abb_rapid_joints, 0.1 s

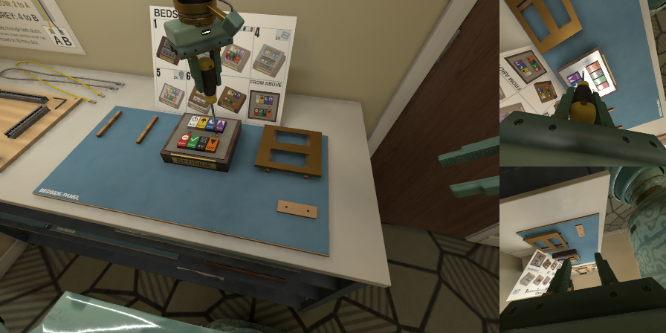R joints 49 69 -22 120 -93 101 104, 398 -236 221, 0 71 -71, -100 -1 -1, 44. L joints 129 29 -119 81 146 -97 122, 563 193 214, 2 1 -100, -75 66 -1, 33. Torso joints 294. Base. Head 12 52. Camera 157 16 473, 60 13 -79, 21 -98 0
T_ROB_R: MoveAbsJ [49.5,68.6,-21.9,119.6,-93.1,100.9,103.9], vmax, fine, tool0;
T_ROB_R: g_MoveTo 43.5;
T_ROB_L: MoveAbsJ [128.6,28.7,-119.3,80.8,146.5,-97.4,121.8], vmax, fine, tool0;
T_ROB_L: g_MoveTo 32.6;
Set_torso [294.5];
Set_base [0.0,0.0,0.0];
Set_head [11.9,52.0];

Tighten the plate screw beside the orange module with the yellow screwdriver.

T_ROB_R: MoveAbsJ [49.4,68.6,-22.0,119.6,-93.1,100.9,103.9], vmax, fine, tool0;
T_ROB_L: MoveAbsJ [128.6,28.2,-120.5,80.8,146.5,-96.3,137.7], vmax, fine, tool0;
T_ROB_L: g_MoveTo 20.0;
Set_base [0.0,-0.1,0.0];
